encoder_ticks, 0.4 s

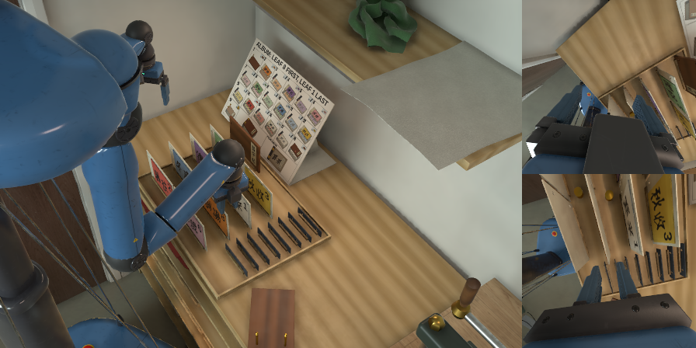R joints 18 -11 122 9 -107 109, 369 -273 967, 12 12 -99, 83 -55 3, 30. L joints -10 30 80 0 -110 25, 596 125 1026, 0 0 -100, 26 -96 0, 94. Torso joints 806. Base. Camera -505 -810 2136, 62 31 -72, 46 -89 1
2251,1921,3439,2152,835,3284,30,1935,2387,2962,2048,796,2335,94,806,0,0,2048

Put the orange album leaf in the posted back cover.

2223,1920,3398,2160,876,3262,30,1935,2387,2963,2049,796,2335,94,806,0,0,2048
